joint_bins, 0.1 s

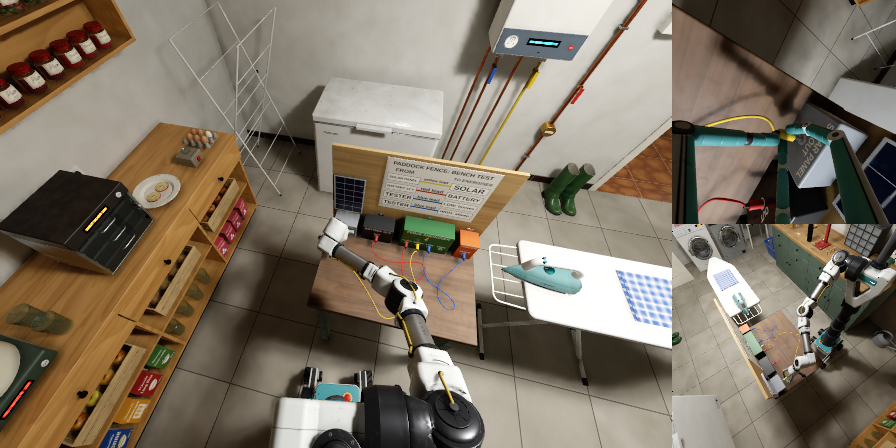R joints 56 3 -77 57 30 -70 73, 752 9 849, 43 -9 -90, 87 -20 44, 11, tips 0 -13 167, 10 3 200, -12 4 201. Torso joints 488. Base. Camera 50 0 2001, 56 3 -83, 6 -100 0

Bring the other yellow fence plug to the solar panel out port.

129 127 128 125 129 129 127 19 128 128 128 128 128 128 128 128 128 128 128 128 128
